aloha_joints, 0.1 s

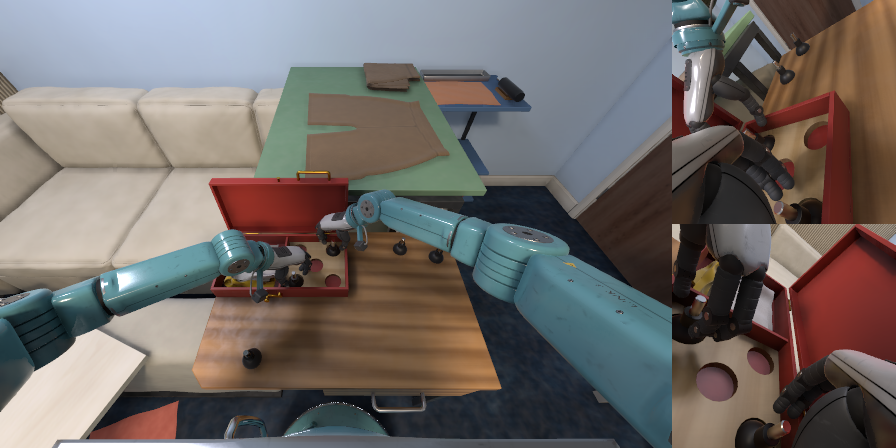R joints 68 8 -85 49 85 -37 -31, 574 7 757, 1 0 -100, 46 89 1, 43, tips 16 20 124, 21 74 125, 4 81 125. L joints 50 39 -74 97 47 -43 9, 467 109 756, 0 0 -100, -64 77 0, 40, tips 15 -19 124, 21 -74 125, 4 -74 125. Torso joints 300. Base. Head 0 50. Camera 148 0 1351, 64 0 -76, 0 -100 0
[0.875, 0.687, -1.284, 1.700, 0.825, -0.752, 0.154, 0.42, 0.015, -0.019, 0.124, 0.021, -0.074, 0.125, 0.004, -0.074, 0.125, 1.182, 0.137, -1.482, 0.851, 1.490, -0.648, -0.534, 0.45, 0.016, 0.020, 0.124, 0.021, 0.074, 0.125, 0.004, 0.081, 0.125, 0.300, 0.000, 0.000, 0.000, -0.001, 0.871]

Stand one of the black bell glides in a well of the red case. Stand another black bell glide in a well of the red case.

[0.933, 0.747, -1.291, 1.827, 0.842, -0.821, 0.221, 0.42, 0.015, -0.019, 0.124, 0.021, -0.074, 0.125, 0.004, -0.074, 0.125, 1.268, 0.227, -1.542, 1.030, 1.445, -0.674, -0.353, 0.29, 0.016, 0.032, 0.122, 0.020, 0.067, 0.124, 0.004, 0.076, 0.125, 0.300, 0.000, 0.000, 0.000, -0.001, 0.871]
